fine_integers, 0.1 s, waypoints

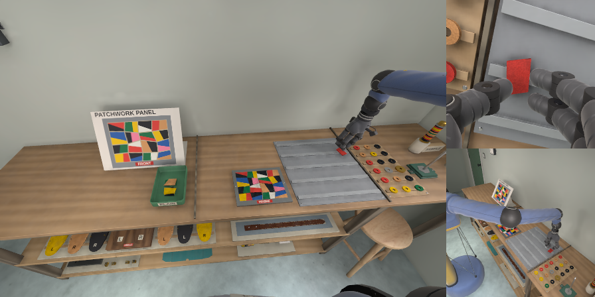R 776 -729 62, 0 0 -100, -21 98 0, 17, tips 0 -20 177, 15 19 178, -15 19 178. Base. Head -5 45. Camera 137 -16 734, 71 -5 -71, -8 -100 -1
77628,-72875,6162,-3360,31186,70,1723,0,-2045,17672,1517,1919,17780,-1517,1937,17786,0,0,0,-797,7809

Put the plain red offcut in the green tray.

77649,-72877,5755,-3439,31147,49,1736,0,-2128,17700,1517,1919,17844,-1517,1948,17781,4,0,6,-692,7749
